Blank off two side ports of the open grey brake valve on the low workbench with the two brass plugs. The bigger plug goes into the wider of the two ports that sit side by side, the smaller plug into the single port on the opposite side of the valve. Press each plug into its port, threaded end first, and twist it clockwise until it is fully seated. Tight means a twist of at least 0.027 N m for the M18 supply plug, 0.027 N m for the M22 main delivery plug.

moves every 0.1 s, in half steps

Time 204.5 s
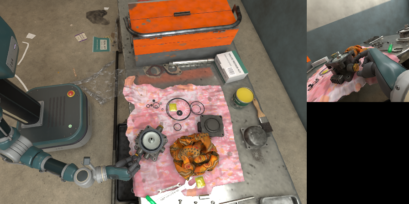C566 R483707278563533571578466447005t499534624i531562626m507545576r490541567l479540561e357700283

Rt506504500i496494499
hold
hold
Ri496494498
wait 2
Rt505504499i497494498
hold
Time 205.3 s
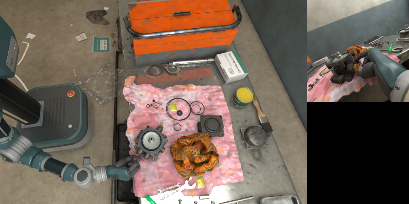C566 R483706278563533571578466447006t501533624i530562626m507545576r490541567l479540561e357700283

hold
Rt501504500i498495499
Rt498500500i501499499
Rt496498500i502502500
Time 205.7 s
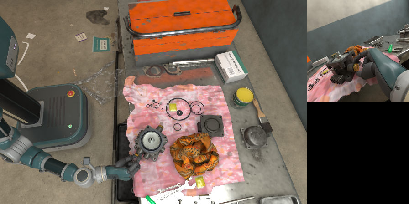C566 R483706278563533571578466447007t501532624i530563626m507545576r490541567l479540561e357700283

Rt499496500i500503500
Rt504494500i494505500
Rt511493500i488506500
Rt514494500i487505500
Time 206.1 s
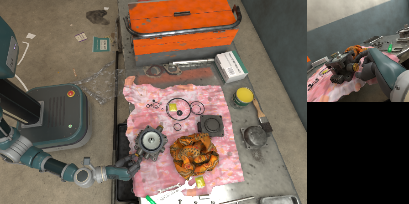C566 R483707278563533571578466447015t505526624i525569626m507545576r490541567l479540561e357700283

Rt498501500i501499500
Rt501500500i499500500m500499499r500500499
Rt505499500i497501500m500499498r500499499l500499499
hold
